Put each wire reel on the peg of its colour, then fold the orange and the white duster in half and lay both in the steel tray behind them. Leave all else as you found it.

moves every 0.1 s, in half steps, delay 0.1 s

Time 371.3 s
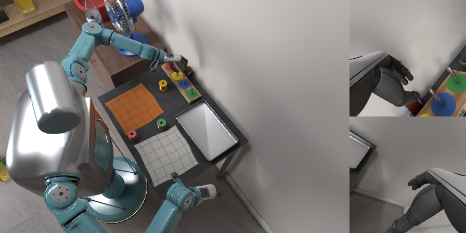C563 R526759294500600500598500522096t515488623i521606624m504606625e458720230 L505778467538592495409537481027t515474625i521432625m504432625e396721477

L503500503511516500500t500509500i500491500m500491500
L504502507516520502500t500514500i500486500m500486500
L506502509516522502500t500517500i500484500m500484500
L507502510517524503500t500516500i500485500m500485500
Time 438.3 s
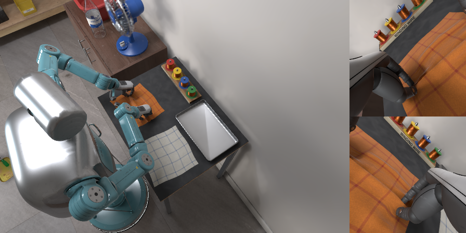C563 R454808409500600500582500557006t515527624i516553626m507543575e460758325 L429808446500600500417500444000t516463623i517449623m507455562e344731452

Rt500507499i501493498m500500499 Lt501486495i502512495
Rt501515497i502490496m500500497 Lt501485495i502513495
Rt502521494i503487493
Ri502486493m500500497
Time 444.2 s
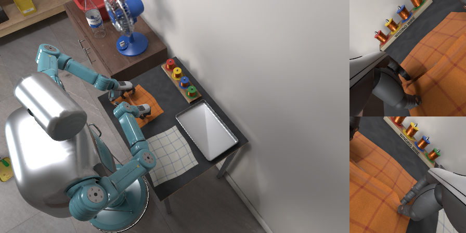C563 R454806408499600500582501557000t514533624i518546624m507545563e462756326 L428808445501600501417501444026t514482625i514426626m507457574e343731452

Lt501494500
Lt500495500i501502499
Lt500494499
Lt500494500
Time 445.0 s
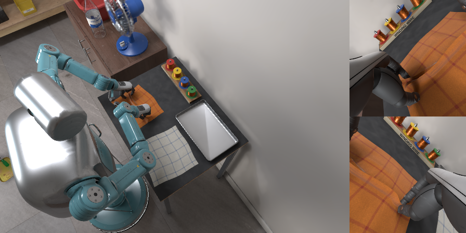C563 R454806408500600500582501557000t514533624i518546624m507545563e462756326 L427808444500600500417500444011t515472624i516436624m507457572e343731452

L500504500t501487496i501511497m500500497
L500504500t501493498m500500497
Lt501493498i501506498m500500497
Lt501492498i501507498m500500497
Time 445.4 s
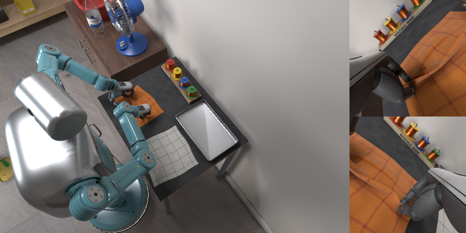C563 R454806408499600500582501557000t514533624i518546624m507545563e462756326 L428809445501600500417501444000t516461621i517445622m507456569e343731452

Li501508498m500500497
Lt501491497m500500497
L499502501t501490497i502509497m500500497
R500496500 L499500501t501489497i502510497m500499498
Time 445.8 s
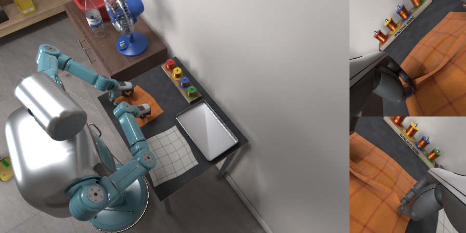C563 R454806408499600500582501557000t514533624i518546624m507545563e462756326 L428809445501600500417501444000t516461622i517446623m507456565e343731452

R500492500 L499496501
R501492501 L500494500t500488496i501511496m500499499
R501494501 L500494500
R500492500 L500488500t501487495i502512495
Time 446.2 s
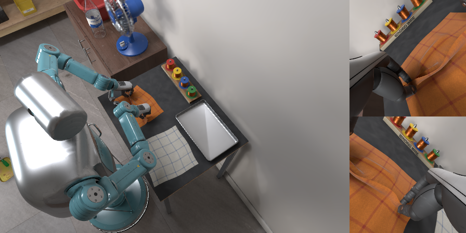C563 R454805408499600500582501557000t514533624i518546624m507545563e462756326 L428808445500600500417500444000t516461622i517446624m507455563e343730452

R500486500 L500480500
R501478499 L500472500
R501474499 L499466501
R501476499 L499466501
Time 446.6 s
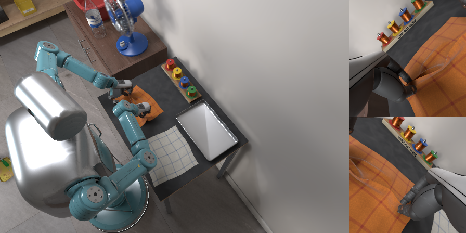C563 R454802408499600500582501557000t514533624i518546624m507545563e463755327 L428804445500600500417501444000t516461622i517446624m507455563e343727453

R501482499 L500472503
R501490499 L499484501
R500496500
L500500500
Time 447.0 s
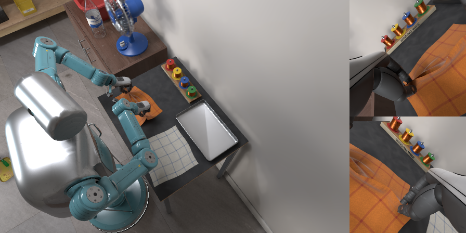C563 R454798408499600500582501557000t514533624i518546624m507545563e464754327 L427798445500600500417501444000t516461623i517446624m507455563e343722454

hold
R501498499e507492501 L501498499
R506486497e520482503 L506486500
R513470496e531470503 L511470497
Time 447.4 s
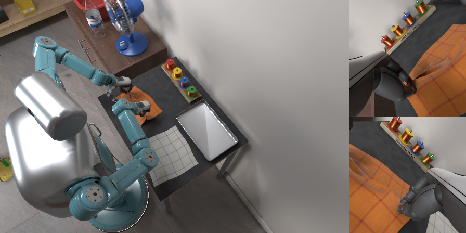C563 R454798408499600500582501557000t514533624i518546624m507545563e465753327 L427798445500600500417500444000t516461623i517446624m507455563e343722454

R523452489e545456501 L523450492
R534438481e559440495 L534436483
R550432468e571438481 L550432468
R561436454e577438461 L561436454
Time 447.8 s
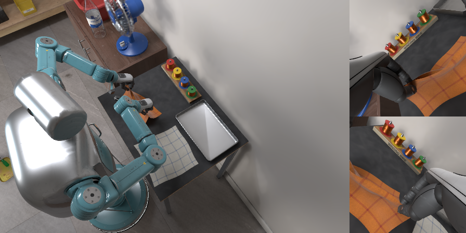C563 R459789406500600500582500557000t514533624i518546624m507545563e474744327 L432789443501600500418501443000t516461623i517446624m507455563e345722455

R570454440e573454443 L570454443499500501500
R574470430e565472426 L574470433
R576484426e555488416 L576484426
R574492425e546492410 L576492423
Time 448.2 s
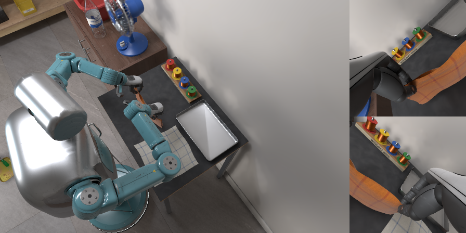C563 R475778392500600500582500557000t514533624i518546624m507545563e489735315 L448778430500600499418500443000t516461623i517446624m507455563e361743452

R573496423e539492406 L574496422
R573496423e529498401 L574496422
R576496423 L576496423
R576498423 L576496423
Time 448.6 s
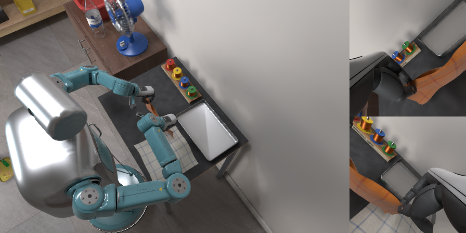C563 R491777375499600500582500557000t514533624i518546624m507545563e497733295 L464777413500600500418500443000t516461623i517446624m507455563e387756442

R573498423500498500500 L576496423500498500500
R573496423 L573496423e591498442
R572496424 L572496424
R567496432 L567496432
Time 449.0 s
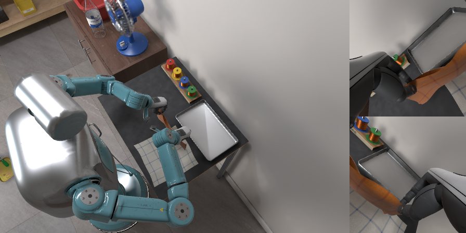C563 R507776359499600500582500558000t514533624i518546624m507545563e500731274 L480776397499600500418499443000t516461623i517446624m507455563e408758429

R556496443 L556496443e557480458
R546498458 L546498458e545470481
R543506489 L541506491e531464506
R546514519 L545514520500500497500e517470517
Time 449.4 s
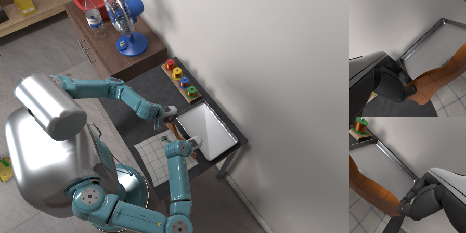C563 R518775348499600500582500558000t514533624i518546624m507545563e498728260 L492775386499600500418499443000t516461623i517446624m507455563e422754420

R550518537500500497500 L552520539e508480514
R555522542 L555522542
R556528540e505506545 L556524540500500497500
R555532539503500497500e504506547 L555530539
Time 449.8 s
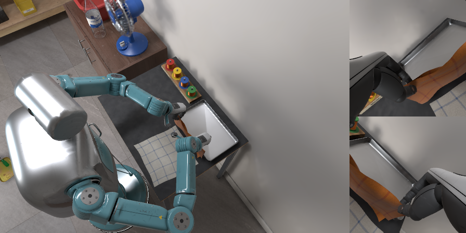C563 R529780355500600500582500558000t514533624i518546624m507545563e499729267 L503780393500600500418500442000t516461623i517446624m507455563e425749422

R553536537 L553538540503500497500
R550542537 L550542537
R548546535501500499500 L549546533501500496500
R546548533503500497500 L549548533
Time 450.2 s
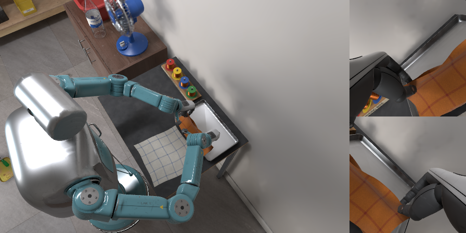C563 R540788363501600501582499558000t514533624i518546624m507545563e500731277 L514788401501600501418502442000t516461622i517446624m507455563e427747420

R546550533 L546548533
R548550535501500496500 L546548533503502497500
R548550535 L548550532
R545548534 L546548530e536474457
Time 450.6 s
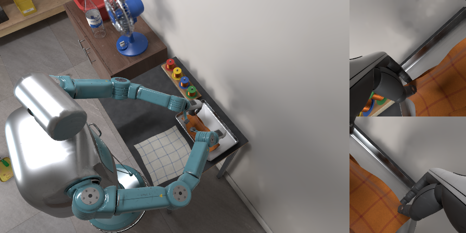C563 R551798370503600502582497558000t514533624i518546624m507545563e498735289 L524798408502600502418503443000t516461622i517445624m507455563e431746414

R538540527503502497500 L538540524500500497500e534468458
R528528520 L528528520e530470459
R513514510 L514512511e517482472
R504504504 L504502504501500499500e506494489
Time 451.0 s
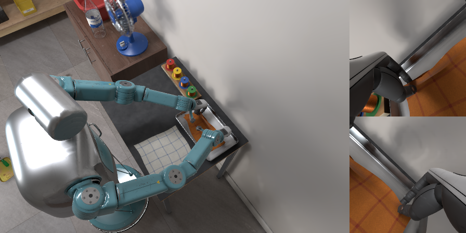C563 R558805375504600503582495557000t514533624i518546624m507545563e493737305 L531805413503600502418504443000t516461622i517445624m507455563e438740405

Le501500499
hold
Ri503484492 L501502499
R503500500501500499500t502512496i501494497m500500502 L503500500501500499500t500495498i500505498m500500502
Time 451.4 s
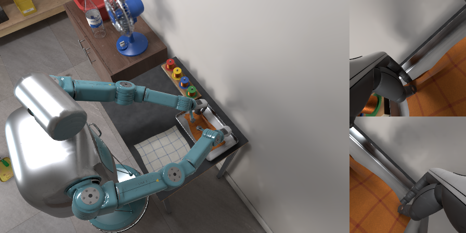C563 R558806376504600503582495557000t514533624i518546624m507545563e492737307 L532806414504600503418505443000t516461622i517445624m507455563e439739403

R504500501501500496500t501497499i499513501m500499507 L504498501501500496500t499509501i498491501m499501504
R507498504503500494500t501487500i498525502m500499507 L507498504503500494500t499519502i498481502m499503508
R507498507503500494500t501485501i498528501m500500506 L507498507504500493500t499520502i498480502m500501509
R507496507506500494500i498518500m500500502 L508496506506500494500t500513501i500488501m500500506
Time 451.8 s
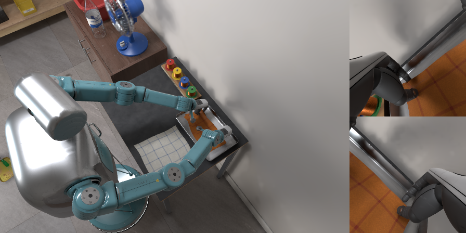C563 R559805376507600505582492557012t515527624i516563625m507544570e492737307 L533805414507600504418508443012t515473624i515433625m506457569e439739403

R508492506506500494500i499507500m500500502 L508494506504500496500t500505500i500496500m500499503
R506478503t500499500i500501500m500500503 L506478503
R501460499 L500464500501500499500m500500501
R492438494 L493442496e485492556
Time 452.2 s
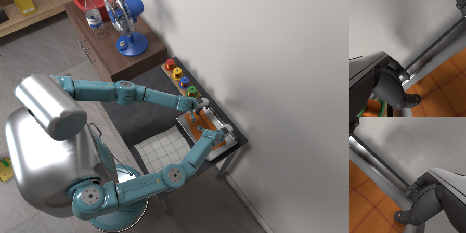C563 R561802377510599508581488557025t515519624i515575625m507544573e493737306 L534802415510599507419512443025t515481624i515425626m506457574e439739404

R476426484e533472431 L483430488
R449446465e528482408 L455444471500500500500
R424474448501502499500e515502396 L430468454500502497500
R410496440501504499500e503514397 L414492444501504499500i500501500
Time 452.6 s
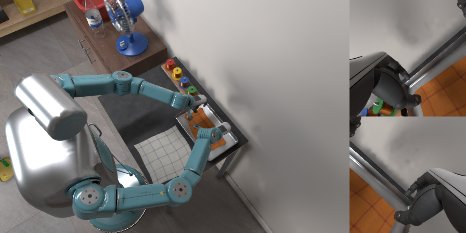C563 R553790372511599508581487556025t515519624i515574625m507544574e498732292 L528790411511599507419513443025t515481624i515425626m506457574e435738416

R406502438501504499500e494516408 L414502441501504499500
R406506438501504499500e488516419 L414506441501504499500
R409506438501506499500e484516426 L413504440501506499500
R407508439501506499500e482514433 L413506440501506499500
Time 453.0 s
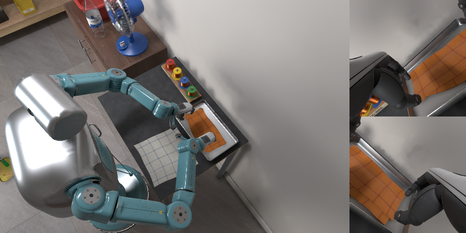C563 R534790359513599509583484553025t515519624i515574625m507544574e498736272 L510790399513599508417516446025t515481624i515426626m506457574e425745426

R407508439501506499500 L413506440501506499500
R409506438500504497500 L414506441501506499500
R407506437500504497500 L414506441501506499500
R406510438500506500500e475512452 L414510441501504499500e480526491
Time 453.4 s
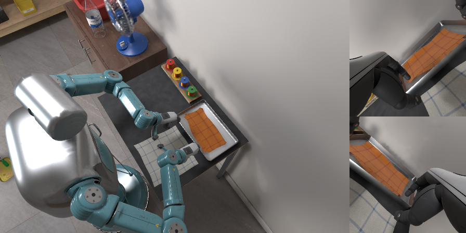C563 R517790348516598510584481550025t515519624i515574625m507544574e493739258 L494790388516598509415518450025t515481624i515426626m506457574e418751428

R409516441500506500500e474512459 L417514441501504499500e483526486
R421530448501504499500e472520466 L428530450501504499500e482530481
R435546457 L443544458501504499500e479530481
R461548474499502499500 L465546476e483522486
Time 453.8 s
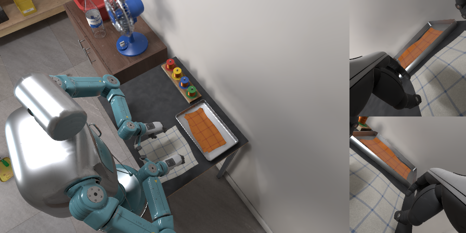C563 R499793336518598511586479547025t515519624i515574625m507544574e487742248 L477794376518598509414520453025t515481624i515426626m506457574e413757425

R483540488 L487538490
R494526497 L497522497
L500508500
hold
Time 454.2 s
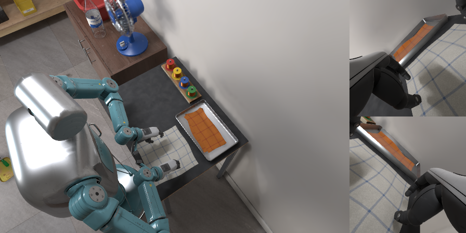C563 R493802332519598510586479546025t515519624i515574625m507544574e484746247 L472801373519598509414521454025t515481624i515426626m506457574e410761423

hold
R503508503 L501508501
R503516503 L503516503
R500522503 L503522503
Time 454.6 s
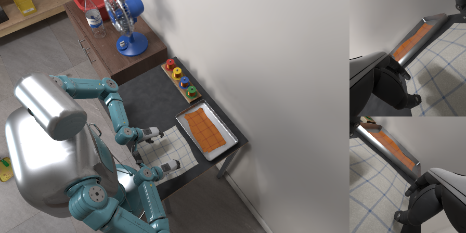C563 R493803333519598510586479546025t515519624i515574625m507544574e484746247 L472803373518598510414521454025t515481624i515426626m506457574e410761423

R500522503 L501522501
R501518501 L500518500
R500512500 L500512500
R499508499
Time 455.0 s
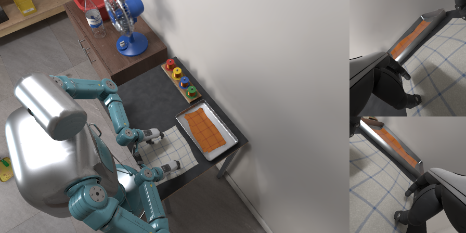C563 R494807333519598510586479546025t515519624i515574625m507544574e483748248 L472807373518598509414521454025t515481624i515426626m506457574e409762423

hold
hold
R507504501 L507504504
R514504506t501498500 L513504507
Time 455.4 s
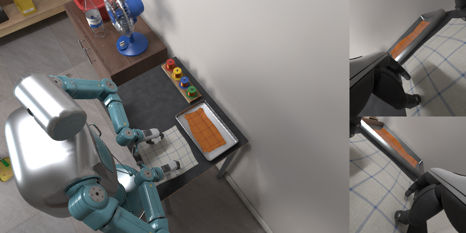C563 R493807333518598510586479546024t515520624i515574625m507544574e483748248 L472807373518598509414520454024t515480624i515426626m506457574e409762423

R521504510 L520504512
R525506512 L525504514
R525506512t501505500 L525506514t502495500
R524508510500502500500t502510500 L521506513501500501500
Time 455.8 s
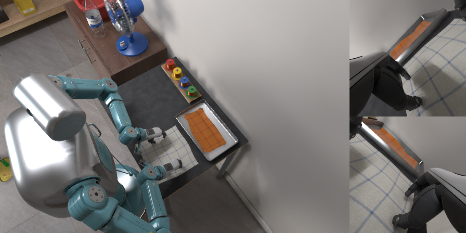C563 R496807335517598510586480546033t514511624i515574625m507544574e484747249 L476807375518598509414520454029t514485624i515426626m506457574e409761423

R520512509496500510500t501511500 L517510512496500510500t502492500e511488506
R517516506488500520500t502514500 L514514509490500521500t502491500
R516518504487500521500t502516499 L511516509487500524500t502490500
R513516504488500520500t502517499e517488517 L510516507488500522500t502489499
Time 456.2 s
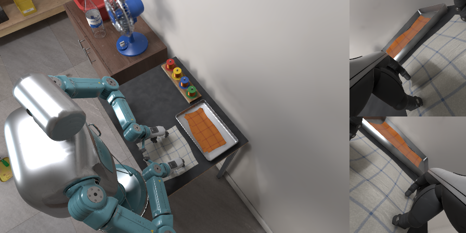C563 R498807336509599505588490547033t514511625i515574625m507544574e486746251 L477807376510599505412511453029t515486625i515426626m506457574e412759424

R511514503494502511500t502518499 Lt502488499
Rt503518498
Rt502511498i501495499 L501508501500500500500t501492499i500498500
Rt501514497i501487498m500500497 Lt501494499
